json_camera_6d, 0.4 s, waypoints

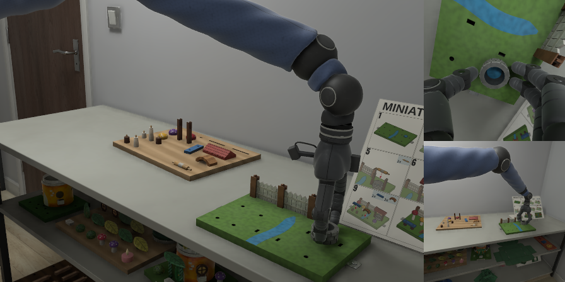R 225 166 904, -4 95 31, 38 -27 88, 56, tips 0 -40 177, 15 39 178, -15 39 178. Base. Camera 475, 2 -95 -30
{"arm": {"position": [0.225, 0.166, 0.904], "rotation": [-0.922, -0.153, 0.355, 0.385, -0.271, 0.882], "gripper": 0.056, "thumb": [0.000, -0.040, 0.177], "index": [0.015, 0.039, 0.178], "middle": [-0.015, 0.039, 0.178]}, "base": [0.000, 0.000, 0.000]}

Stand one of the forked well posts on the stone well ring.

{"arm": {"position": [0.203, 0.100, 0.931], "rotation": [-0.970, -0.114, 0.216, 0.240, -0.284, 0.928], "gripper": 0.038, "thumb": [0.000, -0.029, 0.177], "index": [0.015, 0.028, 0.178], "middle": [-0.015, 0.029, 0.178]}, "base": [0.000, 0.000, 0.000]}
